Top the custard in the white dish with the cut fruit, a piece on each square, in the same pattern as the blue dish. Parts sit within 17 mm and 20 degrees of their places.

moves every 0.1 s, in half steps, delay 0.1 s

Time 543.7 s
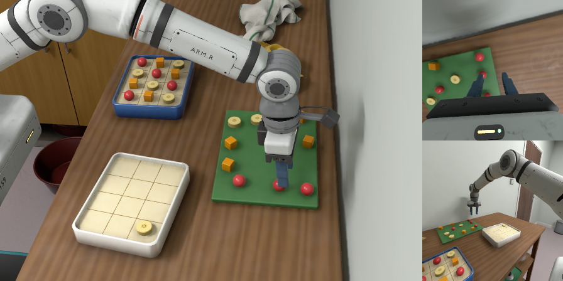C542 R536692436511599497475499403042e438607451

R564528520
R541526512501500496500
R522522506
hold
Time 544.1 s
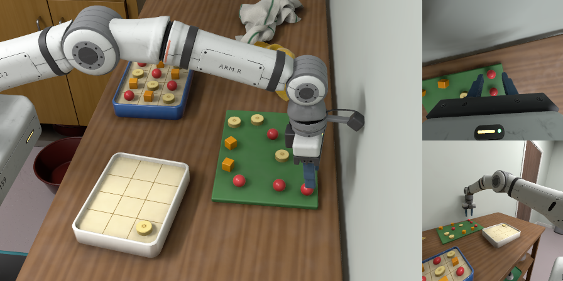C542 R548698440514599496475500403042e448625453

hold
R500498500
hold
R498502501
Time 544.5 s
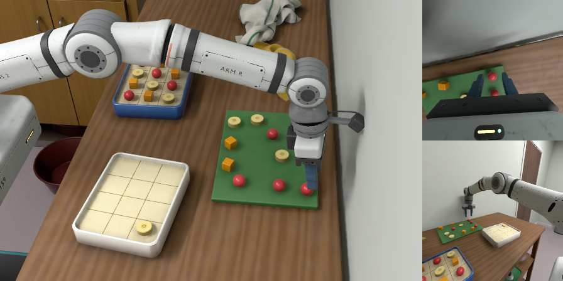C542 R548699440514599497475500403042e448627453

R495514504
R493526504
R493536504
R493540504500500500497
